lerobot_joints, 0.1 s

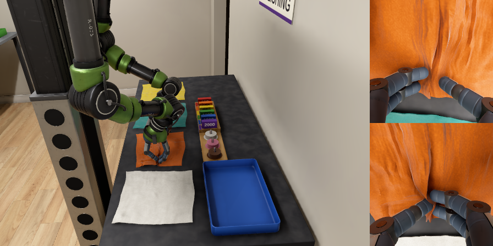R joints -52 -11 78 29 -94 46, 181 -9 15, 2 0 -100, 100 1 2, 0, tips 0 -6 142, 12 6 144, -12 7 144. L joints -14 -24 88 10 -102 14, 181 176 15, 1 0 -100, -100 -2 -1, 18, tips 0 18 141, 12 -12 142, -12 -21 143. Torso joints 837. Base. Camera 294 -973 737, 0 86 -50, 100 -3 -5
{"right_j1.pos": -51.8, "right_j2.pos": -10.5, "right_j3.pos": 78.4, "right_j4.pos": 29.4, "right_j5.pos": -94.4, "right_j6.pos": 46.4, "right_grip.pos": 0, "right_thumb_x.pos": 0.0, "right_thumb_y.pos": -5.9, "right_thumb_z.pos": 141.9, "right_index_x.pos": 11.5, "right_index_y.pos": 6.5, "right_index_z.pos": 144.2, "right_middle_x.pos": -11.5, "right_middle_y.pos": 7.1, "right_middle_z.pos": 144.4, "left_j1.pos": -14.5, "left_j2.pos": -24.0, "left_j3.pos": 88.4, "left_j4.pos": 10.1, "left_j5.pos": -102.5, "left_j6.pos": 14.1, "left_grip.pos": 14, "left_thumb_x.pos": 0.0, "left_thumb_y.pos": 18.5, "left_thumb_z.pos": 140.5, "left_index_x.pos": 11.5, "left_index_y.pos": -12.5, "left_index_z.pos": 142.1, "left_middle_x.pos": -11.5, "left_middle_y.pos": -21.3, "left_middle_z.pos": 143.3, "t1.pos": 836.8, "forward.pos": 0.0, "left.pos": 0.0, "turn_left.pos": 0.0}

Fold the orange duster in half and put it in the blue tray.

{"right_j1.pos": -51.8, "right_j2.pos": -10.5, "right_j3.pos": 78.3, "right_j4.pos": 29.4, "right_j5.pos": -94.3, "right_j6.pos": 46.4, "right_grip.pos": 0, "right_thumb_x.pos": 0.0, "right_thumb_y.pos": 13.7, "right_thumb_z.pos": 129.7, "right_index_x.pos": 11.5, "right_index_y.pos": -9.9, "right_index_z.pos": 136.1, "right_middle_x.pos": -11.5, "right_middle_y.pos": -10.6, "right_middle_z.pos": 136.1, "left_j1.pos": -14.7, "left_j2.pos": -23.9, "left_j3.pos": 88.2, "left_j4.pos": 10.1, "left_j5.pos": -102.2, "left_j6.pos": 14.3, "left_grip.pos": 0, "left_thumb_x.pos": 0.0, "left_thumb_y.pos": 1.7, "left_thumb_z.pos": 134.6, "left_index_x.pos": 11.5, "left_index_y.pos": 4.7, "left_index_z.pos": 137.2, "left_middle_x.pos": -11.5, "left_middle_y.pos": -4.1, "left_middle_z.pos": 138.8, "t1.pos": 836.9, "forward.pos": 0.0, "left.pos": 0.0, "turn_left.pos": 0.0}
